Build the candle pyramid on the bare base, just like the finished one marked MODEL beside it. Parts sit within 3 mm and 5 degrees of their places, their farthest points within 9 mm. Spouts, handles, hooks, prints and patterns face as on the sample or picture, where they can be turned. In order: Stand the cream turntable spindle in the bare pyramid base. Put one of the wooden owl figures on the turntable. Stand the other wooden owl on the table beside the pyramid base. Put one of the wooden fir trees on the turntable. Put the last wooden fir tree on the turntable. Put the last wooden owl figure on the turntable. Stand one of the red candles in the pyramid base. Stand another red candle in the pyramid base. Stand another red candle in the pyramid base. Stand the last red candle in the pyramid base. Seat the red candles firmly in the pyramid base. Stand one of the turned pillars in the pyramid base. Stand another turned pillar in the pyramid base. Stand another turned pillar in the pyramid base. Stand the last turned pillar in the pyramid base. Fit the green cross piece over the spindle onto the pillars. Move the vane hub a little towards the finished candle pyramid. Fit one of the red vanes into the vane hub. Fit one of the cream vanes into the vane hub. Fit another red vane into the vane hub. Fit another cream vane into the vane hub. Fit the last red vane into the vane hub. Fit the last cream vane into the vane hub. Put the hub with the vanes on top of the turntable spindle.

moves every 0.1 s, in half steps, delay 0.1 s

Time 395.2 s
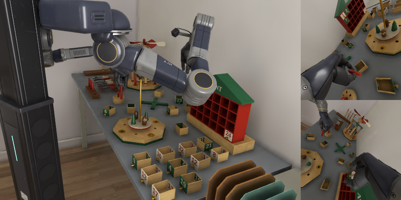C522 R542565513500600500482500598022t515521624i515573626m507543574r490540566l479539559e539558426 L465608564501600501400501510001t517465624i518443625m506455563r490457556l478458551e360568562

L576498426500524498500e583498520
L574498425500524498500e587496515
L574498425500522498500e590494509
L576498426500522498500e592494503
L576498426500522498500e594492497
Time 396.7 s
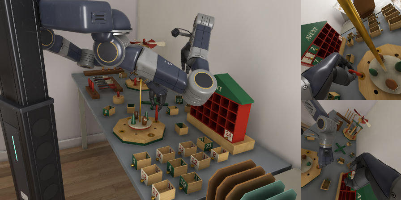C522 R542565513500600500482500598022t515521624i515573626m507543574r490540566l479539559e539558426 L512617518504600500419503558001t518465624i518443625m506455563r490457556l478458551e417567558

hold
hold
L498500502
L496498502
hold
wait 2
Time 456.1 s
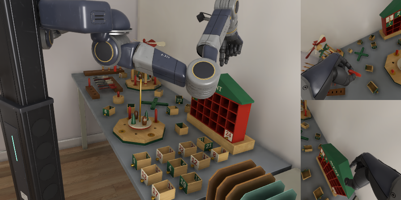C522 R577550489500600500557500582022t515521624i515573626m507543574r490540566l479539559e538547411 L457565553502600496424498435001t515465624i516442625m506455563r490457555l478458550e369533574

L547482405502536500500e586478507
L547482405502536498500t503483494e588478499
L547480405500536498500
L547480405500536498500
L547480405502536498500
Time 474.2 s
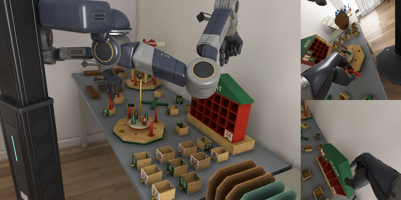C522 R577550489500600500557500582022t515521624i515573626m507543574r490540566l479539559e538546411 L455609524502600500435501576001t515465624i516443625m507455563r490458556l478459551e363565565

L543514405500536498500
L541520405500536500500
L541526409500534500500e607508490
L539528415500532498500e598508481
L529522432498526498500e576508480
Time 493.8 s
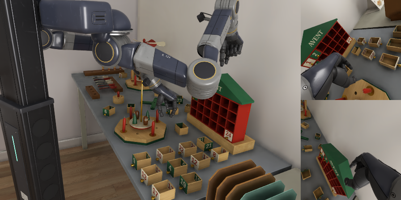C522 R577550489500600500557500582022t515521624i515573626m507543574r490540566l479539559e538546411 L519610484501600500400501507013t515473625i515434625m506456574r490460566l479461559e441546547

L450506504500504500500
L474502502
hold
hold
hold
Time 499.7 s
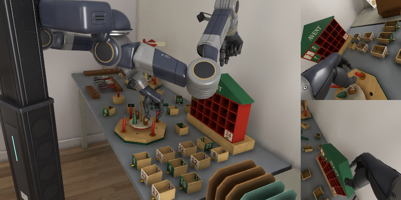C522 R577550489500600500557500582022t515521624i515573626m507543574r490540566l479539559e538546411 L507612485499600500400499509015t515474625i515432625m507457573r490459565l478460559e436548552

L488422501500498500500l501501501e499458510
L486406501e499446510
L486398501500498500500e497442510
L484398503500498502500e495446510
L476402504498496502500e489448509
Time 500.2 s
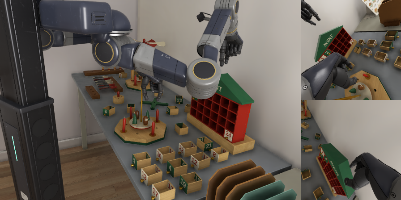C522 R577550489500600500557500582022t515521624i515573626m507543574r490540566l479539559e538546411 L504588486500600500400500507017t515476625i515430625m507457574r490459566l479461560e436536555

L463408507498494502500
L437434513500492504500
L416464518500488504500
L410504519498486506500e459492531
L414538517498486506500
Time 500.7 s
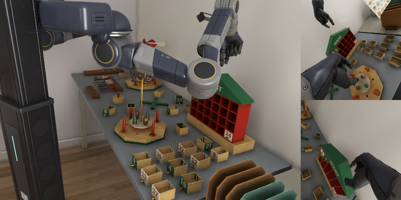C522 R577550489500600500557500582022t515521624i515573626m507543574r490540566l479539559e538546411 L489571489497600499400497499017t515476625i515430625m507457574r490459566l479461560e429525560

L439570511498490504500
L465590507498494502500
Re500500500 L480600502e494550506
L484600501500498502500e496546502
L486598501e494552502
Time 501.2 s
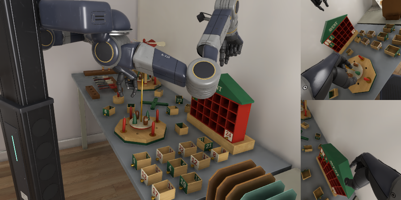C522 R577550489500600500557500582022t515521624i515573626m507543574r490540566l479539559e538546411 L477593492495600496400494492017t515476625i515430625m507457574r490459566l479461560e423534564

L488592503500498500500e492556497
L488572501e494544496
L492548501e494530498
L496522500e498514498
L496506500
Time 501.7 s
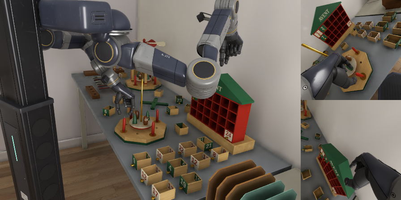C522 R577550489500600500557500582022t515521624i515573626m507543574r490540566l479539559e538546411 L475612492494600496401494491017t515476625i515430625m507457574r490459566l479461560e421547564

hold
hold
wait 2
L498514498t501497500i500501500
L498530498t501493499i501506499m499500499r500500499l500499499
L496536498t500498500i500501500m499500500r500500501l500499500
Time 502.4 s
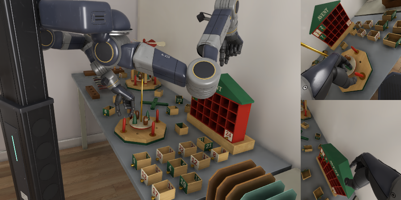C522 R577550489500600500557500582022t515521624i515573626m507543574r490540566l479539559e538546411 L475615492494600496401494491016t515475625i515431625m507457574r490459566l479461560e421548564

L496534500t500495499i500505499m500500499r500500499l500500499e498516496
L496530500t499501500i499500500m500500501r500500501l500500501e500512496
L496524498t500497500i500502500m500499500r499500500l500501500
L496516498t500499501m500500501r500500501
Lt500496500i500503500
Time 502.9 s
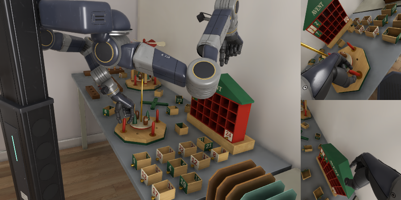C522 R577550489500600500557500582022t515521624i515573626m507543574r490540566l479539559e538546411 L474623492494600496401494491010t515470624i515434625m506457574r490460566l479461560e421553563

Lt500496500
Lt500495500i500503501
Lt500495500i500503501
L498500500t500501500i500504500
Li501507500
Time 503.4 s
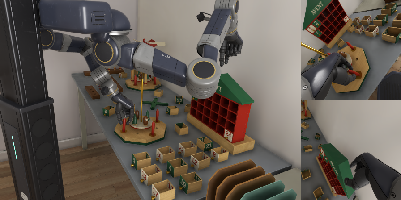C522 R577550489500600500557500582022t515521624i515573626m507543574r490540566l479539559e538546411 L474624492494600496401494491004t515466625i516438626m506457574r490460566l479461559e421553563

Li501506500
Li501506500
Lt500494499i500504498r500500499l500499500
Lt501489497i501508496m500500498r500500497l500499498
Lt501486496i502511495m500500497l501500497
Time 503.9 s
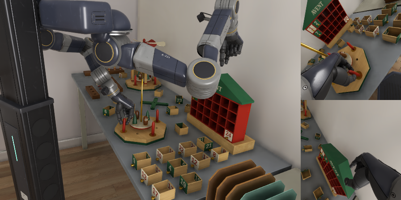C522 R577550489500600500557500582022t515521624i515573626m507543574r490540566l479539559e538546411 L475624492494600496401494491003t515468625i516443626m506457574r490460566l478461559e421553562

L496498500m500500497r500500497l501499497
L496498500i502512496m500500497r500500497l501499497
Lm500500497
Lm500500497r500500497l500500498
hold
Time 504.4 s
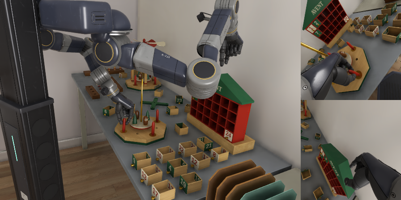C522 R577550489500600500557500582022t515521624i515573626m507543574r490540566l479539559e538546411 L474624492494600496401494491001t515466624i516443626m506457570r490460561l479460555e421554563

Lm500500497r500500497l500500498
L494500498502500498500t501483494i503518493m500500497l500499498
L492504495504500494500t502478492i504522490m500500497r499499498
L490506495505500492500m500500497l500499498
L488506495504500494500i504523490r500499499
L488508495504500496500i504522490m500499498r500499499l500499499
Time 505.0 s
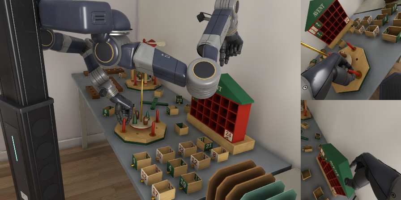C522 R577550489500600500557500582022t515521624i515573626m507543574r490540566l479539559e538546411 L474624492498600499400498491000t515465624i516443625m507456565r490459558l478459552e421555562

hold
hold
Lr500499499
hold
L496504500
L496500500
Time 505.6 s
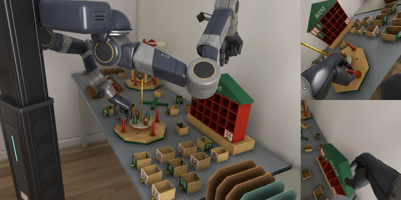C522 R577550489500600500557500582022t515521624i515573626m507543574r490540566l479539559e538546411 L473624491500600501400500491001t514465624i516443625m507455563r490457556l478458551e421556561

L498498500t502489496i502511496
Lt500499500i500500501
Lt500501500i500498500
Lt500502500i500497500
L498500500t500503500i499497499
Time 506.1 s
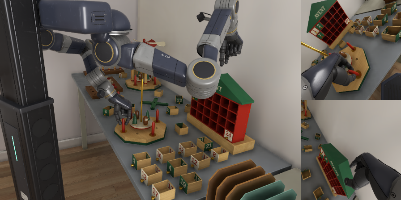C522 R577550489500600500557500582022t515521624i515573626m507543574r490540566l479539559e538546411 L473624491500600501400500491003t514467624i516441626m507455563r490457556l478458551e421556561

hold
Li499498500m500500501r500501501l500500501
Li500498500m500500502r500502504l501502503
L498486500t501507500i500492500m500501507l501503504
L498462500m500501505r500501507l500501503e506476504
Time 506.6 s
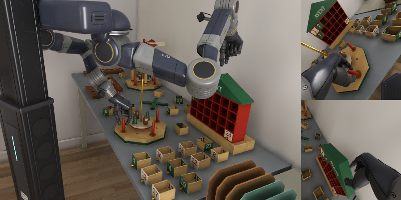C522 R577550489500600500557500582022t515521624i515573626m507543574r490540566l479539559e538546411 L473624491499600501400499491008t514469624i516437625m507456565r490459559l478459553e421556561

L498448500m500502505l500501502e508468505
L496450498t500502500m500501504r500500504l500500502e506470506
L496464498m500500505r500500502
L498482500r500500502l500500502
hold
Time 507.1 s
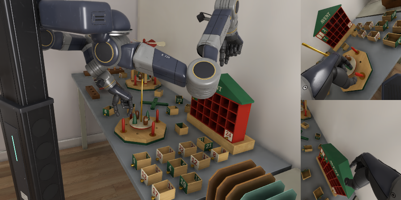C522 R577550489500600500557500582022t515521624i515573626m507543574r490540566l479539559e538546411 L473613491499600501400500491017t515476624i515430625m507458572r490460565l478460556e423550563

Ll500500502
hold
hold
Ll501500501
L498500500
L500500500
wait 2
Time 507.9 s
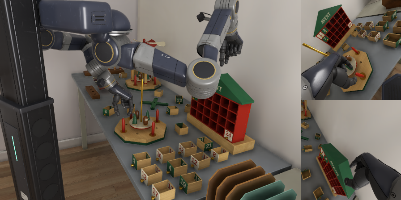C522 R577550489500600500557500582022t515521624i515573626m507543574r490540566l479539559e538546411 L474613491499600501400500491018t515476624i516430625m507457574r490460566l479461559e423549563

hold
L494476504
L491454509
L484452529
L474462546e443460538
L474478548e439468533
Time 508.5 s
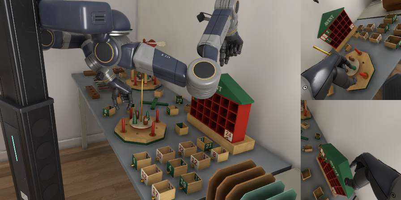C522 R577550489500600500557500582022t515521624i515573626m507543574r490540566l479539559e538546411 L472605494500600501400500491018t515476624i516430625m507457574r490460566l479461559e419545566

L479494537e452482522
L488500519
hold
hold
hold
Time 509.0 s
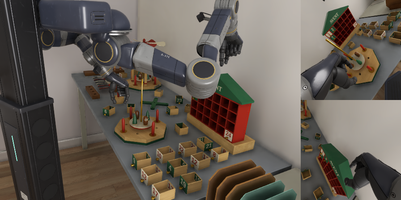C522 R577550489500600500557500582022t515521624i515573626m507543574r490540566l479539559e538546411 L468603502500600500400500491018t515476624i516430625m507457574r490460566l479461559e409540571

hold
Lt500504501i500495501m499500504
Lt500515502i502485502m499496521
Lt500527501i505472501m498476542
Lt500530498i505472498m499446545
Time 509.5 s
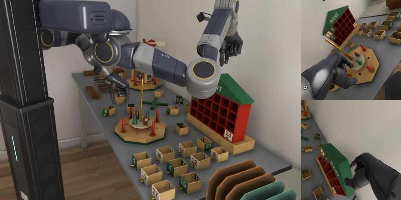C522 R577550489500600500557500582022t515521624i515573626m507543574r490540566l479539559e538546411 L468603502499600501400500491025t515481626i516424627m506457581r490460566l479461559e409540571

Lt500522496i506480496m499447528
Lm502460508
Lm502482500
hold
hold
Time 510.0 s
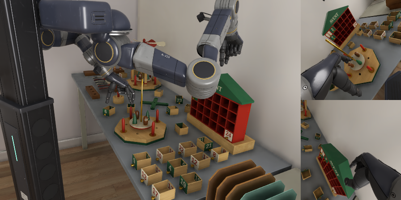C522 R577550489500600500557500582022t515521624i515573626m507543574r490540566l479539559e538546411 L468603502499600501400500491096t515512623i523399626m506396625r490460566l479461559e409540571

L492474503500496498500t500486502i501506500m500510500
L487444509500492498500t500482502i501509500m500512500
L483420515500488500500t500484501m500512500e487450507
Re500500500 L479408516500486500500t500489500i500509499m500512500e483440507
L472406522500480500500t500488500i500510500m500512500e475444506
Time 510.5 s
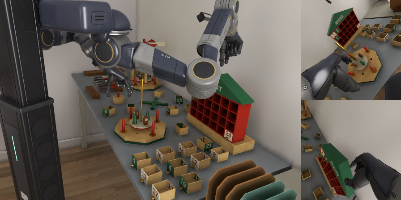C522 R577550489500600500557500582022t515521624i515573626m507543574r490540566l479539559e538546411 L466592504500600500401500485075t515496625i524407626m506405625r490460566l479461559e407534572

L465414531500474500500t500486500i500511500m500512500e468450504
L459438539500468500500t500488500i500512500m500512500
L457466543500464502500t500491500i500511500m500512500
L454486545500464502500t500498500i500506500m500505500
L455496543500464500500t500498500i500506500m500505500
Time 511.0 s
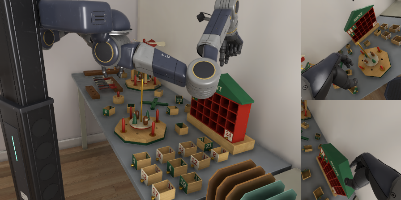C522 R577550489500600500557500582022t515521624i515573626m507543574r490540566l479539559e538546411 L457573513500600500408500460040t515479625i524424626m506424625r490460566l479461559e398523573

L455500543500462500500t500496499i500503499m500503499e457490507
L454500545500462500500t500499500i500503500m500503500
L452500544500464500500t501492498i500504499m500504499r500500499l500500499e450484498
L453500542500464500500t500501500i500501500m500500501r499500500l500501500e444466492
L455500543502464500500m500499500e444466492
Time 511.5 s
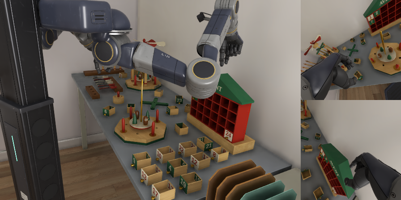C522 R577550489500600500557500582022t515521624i515573626m507543574r490540566l479539559e538546411 L445573526500600500428500431031t515475624i524430625m506430625r490460566l479461559e385520574

L455500543500464502500i500498501l500500501e449486490
L455498543500464500500e448508496
L455498543500464500500r501500500e452520496
L454500545500462500500
L454500545500462500500e453522490
